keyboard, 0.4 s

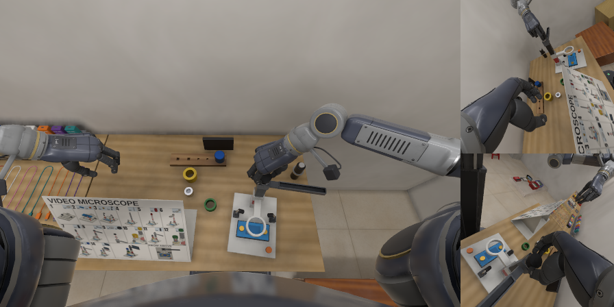R 104 550 235, 1 100 1, -97 1 -25, 29, tips 15 25 124, 24 69 125, 7 69 125, -10 43 57, -22 42 52. L -330 482 224, 0 100 0, -93 0 -36, 34, tips 15 -22 124, 24 -71 126, 6 -71 125, -10 -40 66, -21 -39 60. Base. Head 0 60. Camera 853, 0 87 49, 100 0 0

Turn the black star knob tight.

R> f1 s1 e37 x15 thumb 0 1 0 ring 0 0 -1 L> x1
